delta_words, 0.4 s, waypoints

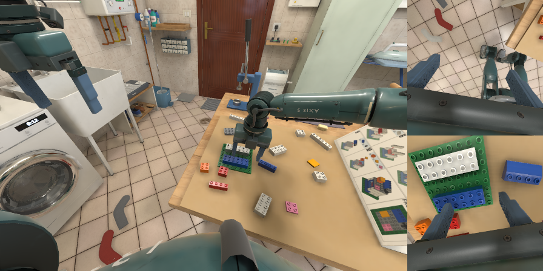R 155 415 362, 0 100 1, 96 1 -27, 75. L -274 152 269, 0 100 0, 99 0 -16, 110. Base. Camera 488, 0 66 75, 100 0 0

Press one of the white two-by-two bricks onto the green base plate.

R right 143 up 6 near 32 ccw 4 close 28 L right 1 B500500500
